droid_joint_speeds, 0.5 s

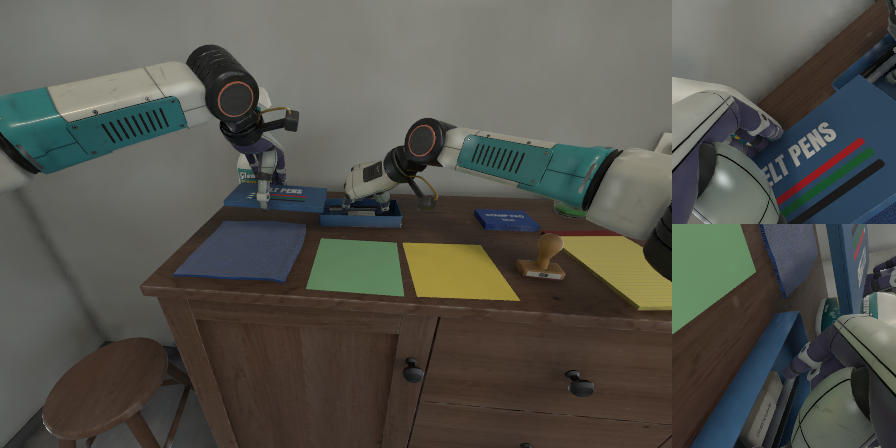R joints 110 22 -94 64 110 -43 -69, 772 4 28, 57 3 -82, -5 100 0, 36, tips 14 8 122, 15 87 123, 7 33 70, -8 28 65, -17 31 57. L joints 115 41 -85 88 70 -76 48, 705 177 89, 0 0 -100, -100 0 0, 90, tips 15 6 123, 21 -100 120, 4 -98 123, -12 -98 120, -28 -93 102. Torso joints 170. Camera 208 8 299, 87 8 -48, 9 -100 0

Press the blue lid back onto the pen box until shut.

[0.16, 0.21, 0.07, 0.13, 0.08, -0.19, -0.02, 0.55, 0.002, -0.002, 0.000, 0.000, 0.000, 0.000, -0.002, 0.007, 0.030, -0.002, 0.004, 0.024, -0.001, 0.002, 0.016, 0.00, -0.01, 0.00, -0.01, 0.00, 0.00, 0.00, 0.19, 0.000, 0.000, 0.000, 0.000, 0.000, 0.000, 0.000, 0.000, 0.000, 0.000, 0.000, 0.000, 0.000, 0.000, 0.000, 0.001]
